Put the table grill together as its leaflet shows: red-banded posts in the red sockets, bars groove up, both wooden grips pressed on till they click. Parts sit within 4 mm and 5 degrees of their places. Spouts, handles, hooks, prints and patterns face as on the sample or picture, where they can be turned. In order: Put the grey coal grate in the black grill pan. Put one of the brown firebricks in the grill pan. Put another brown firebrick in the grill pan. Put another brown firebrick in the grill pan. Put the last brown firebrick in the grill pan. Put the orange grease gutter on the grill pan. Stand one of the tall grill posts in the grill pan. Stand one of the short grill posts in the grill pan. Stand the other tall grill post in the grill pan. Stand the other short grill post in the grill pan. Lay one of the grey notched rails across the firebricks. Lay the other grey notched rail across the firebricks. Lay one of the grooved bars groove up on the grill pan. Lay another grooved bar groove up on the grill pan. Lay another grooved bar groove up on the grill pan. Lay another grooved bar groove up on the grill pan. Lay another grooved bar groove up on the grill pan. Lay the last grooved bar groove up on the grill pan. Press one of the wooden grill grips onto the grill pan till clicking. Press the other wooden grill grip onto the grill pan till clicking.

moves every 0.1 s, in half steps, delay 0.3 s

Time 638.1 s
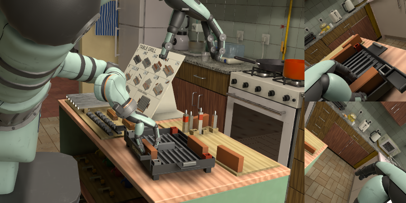C516 R518527413500600500597500526081t513490603i518589604m503590605e477504338 L501605487508597479406500465014t513473605i518446605m503446606e464568562

hold
L497488500
L498478501
L498472501
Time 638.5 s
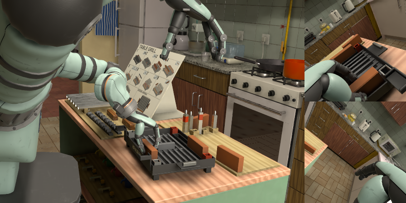C516 R519527413500600500597500526081t513490603i518589604m503590605e477505338 L501605487508597479406500465014t513473605i518446605m503447606e464568562

L497472500
L497474500
L497478500
L497484500
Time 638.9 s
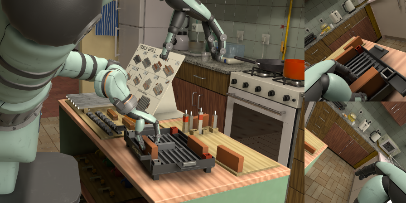C516 R519527413500600500597500526081t513490603i518589604m503590605e477505338 L501602487508597479406500465014t513473605i518446605m503447606e465565562

hold
hold
hold
L500498500503502500500
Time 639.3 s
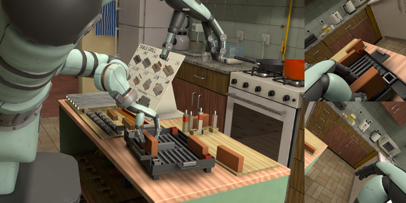C516 R519527413500600500597500526081t513490603i518589604m503590605e477504338 L501598487508597479406501465014t513473605i518446605m503447606e466562562

L502502496506502501500
L502504496506502501500
L500506497i499508498m501506497
L497508500
L496508501
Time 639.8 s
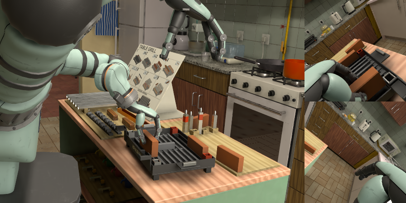C516 R519527413500600500597500526081t513490603i518589604m503590605e477505338 L501598487508598481406501466014t513473605i518446605m503447606e467562561

L498506501
L498506501
L497508500
L497508500
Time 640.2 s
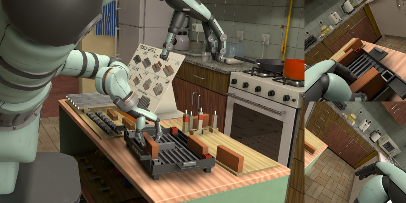C516 R519527413500600500597500526081t513490603i518589604m503590605e477505338 L502601487507598483406501466013t513473605i517447605m504447605e467563560

L497508500
L497508500
L497508500
L497510500
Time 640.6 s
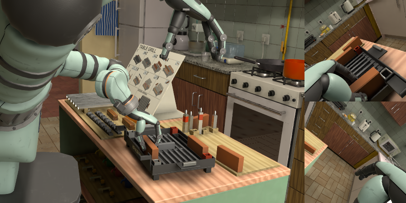C516 R519527413500600500597500526081t513490603i518589604m503590605e477505338 L502603487508598482406501466013t513473605i517447605m504447605e467566560

L499508498
L499496498
hold
hold
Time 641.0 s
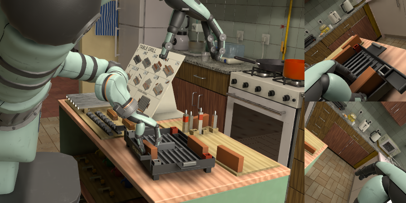C516 R518527413500600500597500526081t513490603i518589604m503590605e477504338 L501605487508598482406501466013t512473605i517447605m504447605e466567560

hold
hold
hold
hold
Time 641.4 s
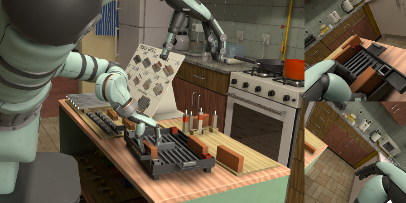C516 R519527413500600500597500526081t513490603i518589604m503590605e477505338 L501605487507598482406501466013t512474605i517447605m504447605e466567560

L499498498501500502500
L497498500504500502500t503488497i501506498m500504499
L499498498505500503500
L499498496508500504500
L499500496508500504500
L499500496508500504500
